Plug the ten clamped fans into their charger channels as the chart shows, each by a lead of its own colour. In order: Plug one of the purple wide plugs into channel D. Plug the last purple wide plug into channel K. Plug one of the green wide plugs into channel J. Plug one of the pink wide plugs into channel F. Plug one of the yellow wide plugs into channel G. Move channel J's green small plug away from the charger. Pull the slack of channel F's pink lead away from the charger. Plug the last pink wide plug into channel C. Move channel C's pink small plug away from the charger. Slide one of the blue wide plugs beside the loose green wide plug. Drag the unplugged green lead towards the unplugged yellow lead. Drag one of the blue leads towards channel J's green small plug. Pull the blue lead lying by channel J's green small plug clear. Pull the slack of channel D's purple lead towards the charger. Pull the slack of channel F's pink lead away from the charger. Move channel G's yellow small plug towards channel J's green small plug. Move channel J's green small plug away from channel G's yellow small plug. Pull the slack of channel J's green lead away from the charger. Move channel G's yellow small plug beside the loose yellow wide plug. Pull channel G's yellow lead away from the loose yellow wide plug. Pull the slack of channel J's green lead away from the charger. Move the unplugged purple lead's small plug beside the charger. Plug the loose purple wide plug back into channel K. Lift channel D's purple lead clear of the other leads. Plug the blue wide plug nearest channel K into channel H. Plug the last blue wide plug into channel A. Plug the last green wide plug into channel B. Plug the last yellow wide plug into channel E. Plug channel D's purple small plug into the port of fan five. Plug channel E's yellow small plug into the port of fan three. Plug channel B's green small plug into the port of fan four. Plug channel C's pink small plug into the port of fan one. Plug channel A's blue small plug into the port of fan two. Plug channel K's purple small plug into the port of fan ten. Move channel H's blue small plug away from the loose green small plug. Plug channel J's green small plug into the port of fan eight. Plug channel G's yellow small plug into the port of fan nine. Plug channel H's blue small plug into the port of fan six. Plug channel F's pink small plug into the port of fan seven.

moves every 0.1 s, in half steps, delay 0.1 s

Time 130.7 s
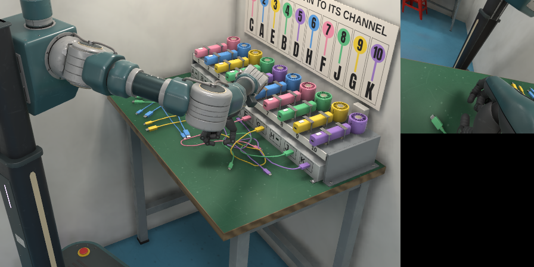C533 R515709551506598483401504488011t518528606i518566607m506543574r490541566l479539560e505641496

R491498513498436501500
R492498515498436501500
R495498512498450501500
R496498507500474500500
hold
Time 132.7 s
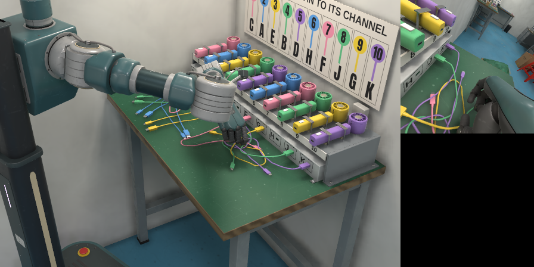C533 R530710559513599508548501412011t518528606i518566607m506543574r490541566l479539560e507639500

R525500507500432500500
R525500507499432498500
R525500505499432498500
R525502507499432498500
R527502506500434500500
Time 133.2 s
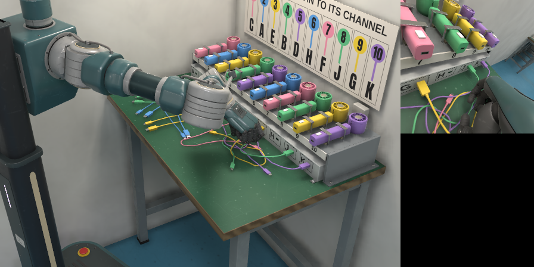C533 R537711562507599513589500455011t518528606i518566607m506543574r490541566l479539560e502636489

R525500505500438500500
R516498504501460498500
R504498501501484498500
hold
hold
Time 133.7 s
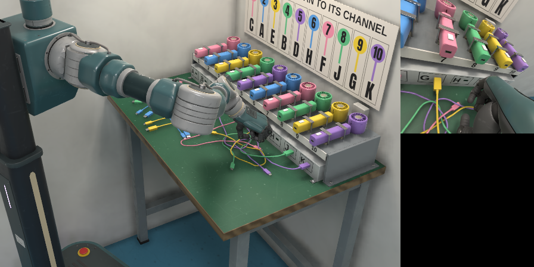C533 R542711563502599514600499495011t518528606i518566607m506543574r490541566l479539560e498634481

R466492510502522501500
R437484519503542503500
R427486522503556503500
R441494518501560502500
R446498516501562502500
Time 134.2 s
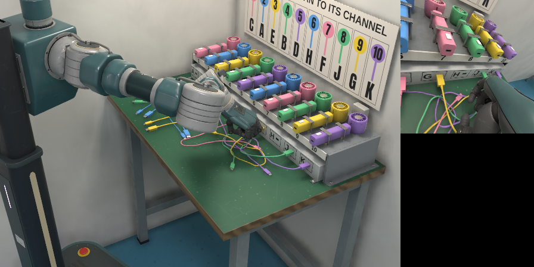C533 R533709565504599515596501471011t518528606i518566607m506543574r490541566l479539560e501636487

R448500516503560503500e530512566
R448500514503560503500
R450498513502562501500
R448500516502562501500
R446504516502560501500
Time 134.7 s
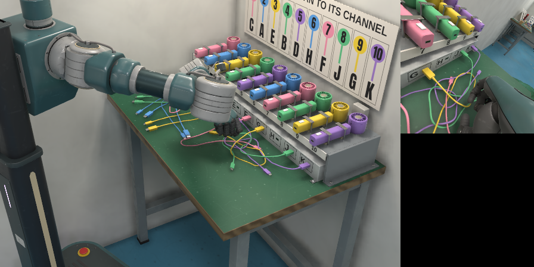C533 R521709569510598514568503427011t518528606i518566607m506543574r490541566l479539560e508640503

R437522519502554501500
R433536520502542499500e511518564
R452528515500524500500e508506546
R481508506500510500500
R495500497
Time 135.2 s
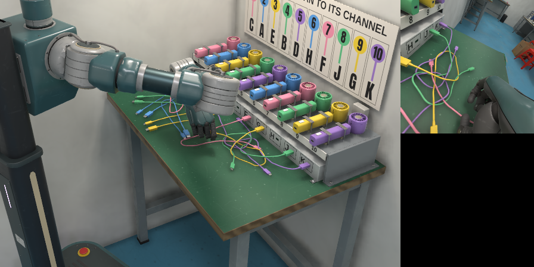C533 R508714573515598511535505406011t518528606i518566607m506543574r490541566l479539560e511645518

hold
hold
hold
R506514505500508500500e502496512
R515528508500516500500e504492520
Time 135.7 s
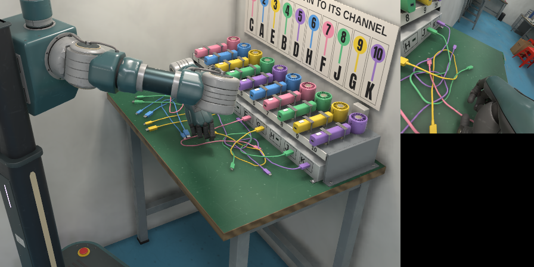C533 R507715573515598511533505406011t518528606i518566607m506543574r490541566l479539560e511645518

R517534509500516500500
R512530507499512502500
R507524502500508500500
R501516502500504500500
R498512501
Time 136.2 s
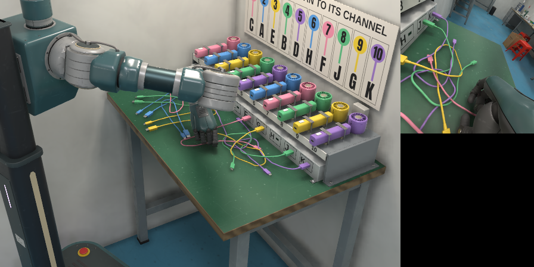C533 R511722575515598508522505403011t518528606i518566607m506543574r490541566l479539560e511645523

R498510501
hold
Ri500500501
hold
Ri499500502
R498504501t500503500i500499502
Rt500505500i500497501
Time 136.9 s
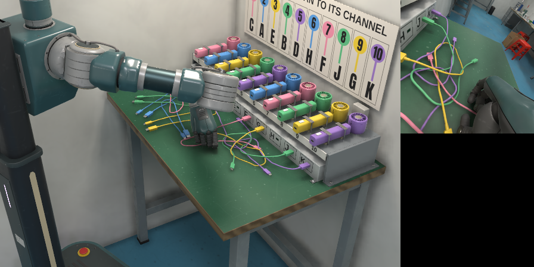C533 R511724575516598508521504402011t518528606i518565607m506543574r490541566l479539560e511646523

Ri500496501
hold
Ri500496501
Rt500501500
Rt500502500i500496501
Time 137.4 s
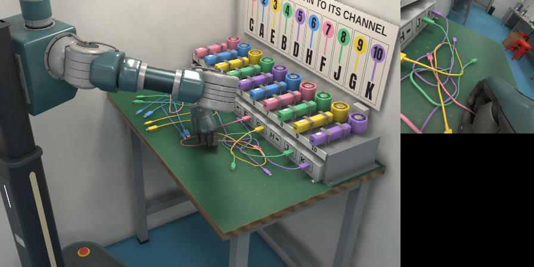C533 R511724575516598508521504402004t518533606i518561607m506543574r490541566l479539560e511646523

Rt500503500
Ri500496501
Rt500502500i500496501
Rt500502500
Ri500496501
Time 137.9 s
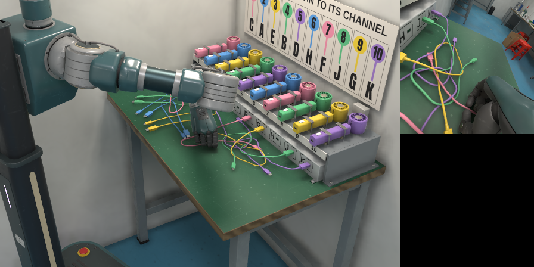C533 R511724575516598508521504402000t518537606i519557607m506543574r490541566l479539560e511646523

Rt500502500i500496501
Rt500502501
Rt500503501i501496501
Rt500504500
Rt500504500i501496500
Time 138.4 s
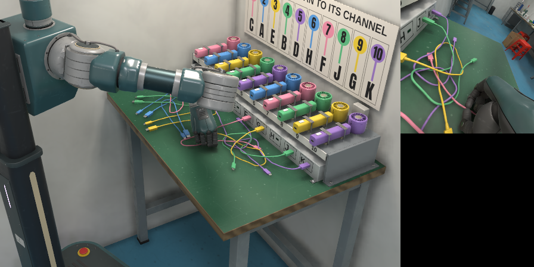C533 R511724575516598508521505402000t518539607i519553608m506543574r490541566l479539560e511646523

Rt500504498i500496498
Rt501512493i502489493m500500497r500500498l500500498
Rt502519487i503483487r500500497l501500497
Rt503520486i504482486m500500497
Ri504483487m500500497r500500497l501501497
Ri504483488m500500497r500500497
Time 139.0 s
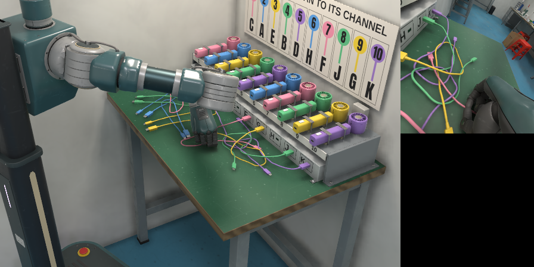C533 R511724575516598508521505402000t518540605i520551607m506543571r490541563l479539557e511646524

Rm500500497l500500498
Rm500500497r500500497l500500498
R495496497m500500497l500500498
R493490496t503519487m500500497r500501497l500501498
R486480494i504483487m500500497l500501498
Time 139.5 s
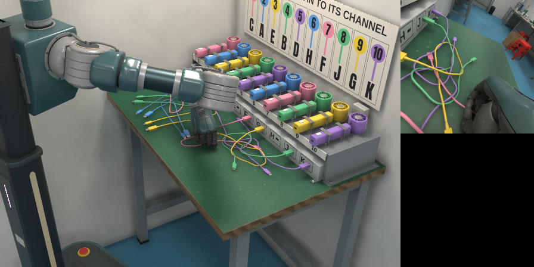C533 R511724575515598508521505402000t518540606i519551607m506544566r490541559l479540553e511646523

R479474492t503518488i504484488m500501498
R472470490t502514492i503488492m500501498r499501498l500501498
R467470489t501510495i502491495m500501498e502482493
R468464485499504502500t501509495i502492495l500501499e503470495
R470458484499506504500t501511494i502490494r500502499e503466489
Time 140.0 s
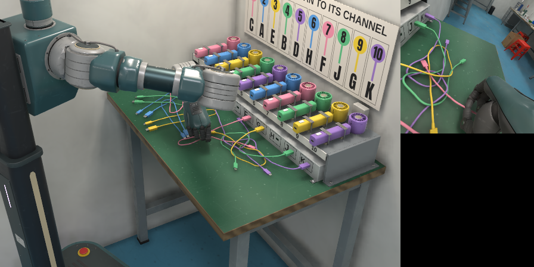C533 R505717572515598508521505402000t517540607i519551608m506545562r490542556l478542550e512644521

R471454481498508507500i502491494e502462487
R471454481498508507500t502510494m500500501r500501500e501462489
R473450481498512507500t502512493i502490493e500458487
R476450482498514509500t502511494i502490494
R482448482498520509500t502512493i502490493
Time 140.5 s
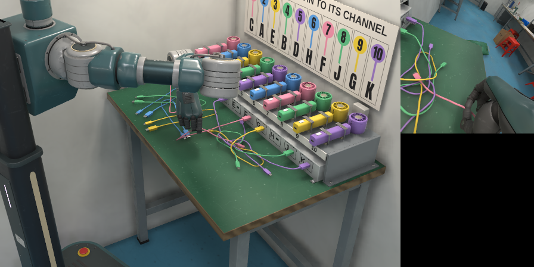C533 R498705568510599506513505401000t517540607i519551608m506545562r490543555l478542550e512634519

R488446483498524509500t502514491i502488491
R492446481498526509500t502511494i502490494e494450473
R493448483500526508500e492450475
R493466490499518504500
R494488495t502511493
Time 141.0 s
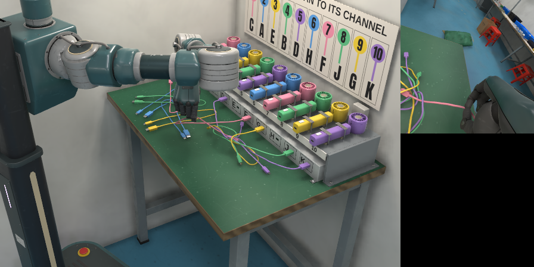C533 R496692563504600505491505401000t517540607i519551608m506545563r490543555l478542550e511625512

hold
R498498501500500500500
hold
hold
hold
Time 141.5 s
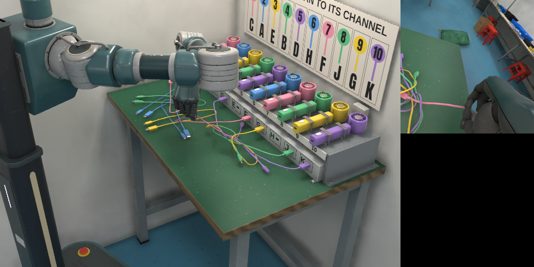C533 R496691563503600504490505401000t517540607i519551608m506545563r490543555l478542550e511624512

hold
hold
hold
hold
hold
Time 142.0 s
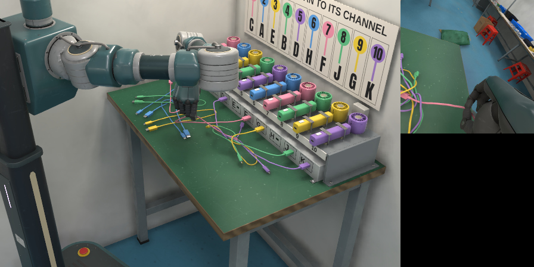C533 R496691563504600504490505401000t517540607i519551608m506545563r490543555l478542550e511624512

hold
hold
hold
hold
hold
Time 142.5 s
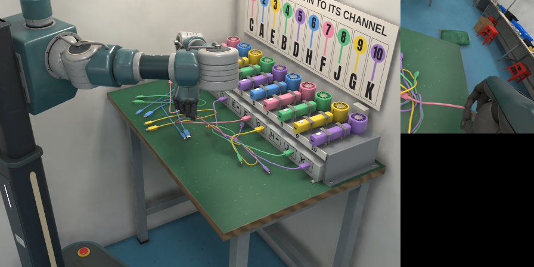C533 R496691563503600504490505401000t517540607i519551608m506545563r490543555l478542550e511624512

hold
R496502499
R491518498499494498500
R484534496501488498500
R480544496501486496500
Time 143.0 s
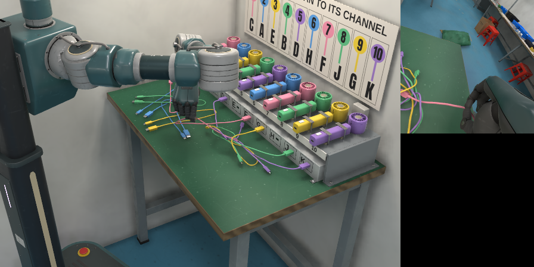C533 R495694563504600504493504400000t517540607i519551608m506545563r490543555l478542550e511625512

R480544496501486496500t502512493i503489493l500500501
R482544495499486496500t502511493i502490493
R482544495499486498500
R484542494501488498500
R484540496501488498500
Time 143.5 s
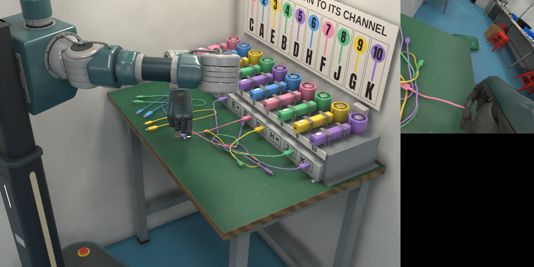C533 R491706562506600505505504400000t518540607i520551608m506545563r490543556l478542551e512629515

R486538496501488498500
R486538496499490498500
R486536496501490496500e503510511
R486536496501490496500e503508516
R486532494501490498500
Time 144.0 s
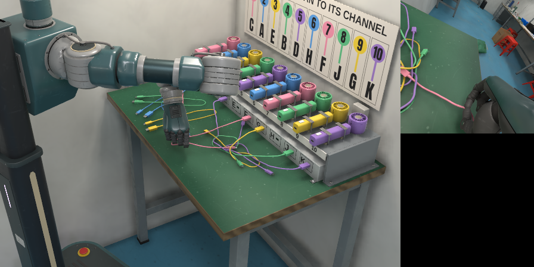C533 R488716561508599506515505401000t518540607i520551608m506545563r490543556l478542551e512633519

R483526493500490500500
R479516492500492500500
R479508492499494498500
R478504490499496498500
R479502492500496500500
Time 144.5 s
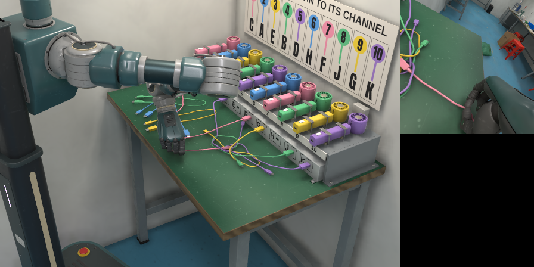C533 R484721559509599507522505403000t518540607i520551608m506545563r490543556l478542551e512636522

R479500492500496500500
R479500492500496500500
R479500492500496500500
R481502491500496500500
hold
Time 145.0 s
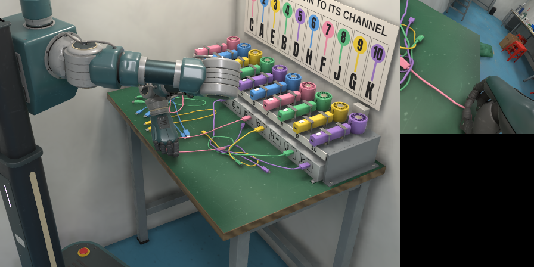C533 R480721557509599507526505403000t518540607i520551608m506545563r490543556l478542551e512637524

R493500498
hold
hold
hold
hold
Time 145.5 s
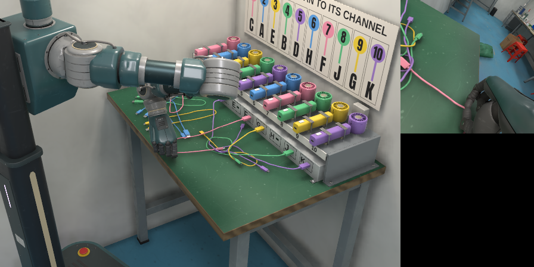C533 R479721556509599507526505404000t518540607i520551608m506545563r490543556l478542551e512638524

hold
hold
R491500498
R485500498501500502500
R482500497499500502500
